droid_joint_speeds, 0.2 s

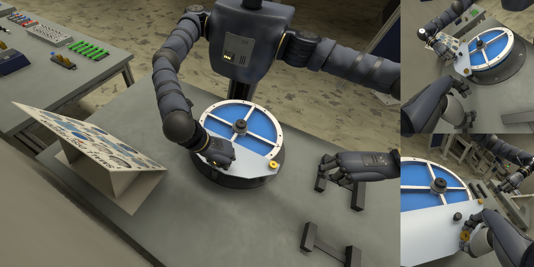R joints 87 -10 -76 38 113 -88 -76, 546 141 132, 0 0 -100, -56 83 0, 21, tips 15 28 125, 24 64 126, 7 64 126, -10 40 66, -21 39 60. L joints 93 84 -82 87 125 -88 -69, 440 450 172, 0 0 -100, -26 97 0, 36, tips 15 -21 124, 24 -72 126, 6 -72 126, -10 -40 66, -21 -39 59. Torso joints 602. Base. Camera 815 230 641, -52 -30 -80, -51 86 1

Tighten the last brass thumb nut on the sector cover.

[0.02, -0.11, 0.03, -0.24, 0.02, -0.16, -0.24, 0.96, 0.007, 0.087, -0.028, -0.009, -0.053, -0.014, -0.005, -0.046, -0.014, 0.000, -0.001, -0.011, 0.004, 0.000, -0.016, 0.01, 0.00, 0.00, 0.02, -0.01, 0.00, 0.02, 0.62, 0.000, 0.000, 0.000, 0.000, 0.000, 0.000, 0.000, 0.000, 0.000, 0.000, 0.000, 0.000, 0.000, 0.000, 0.000, 0.000, 0.000, 0.000, 0.00]
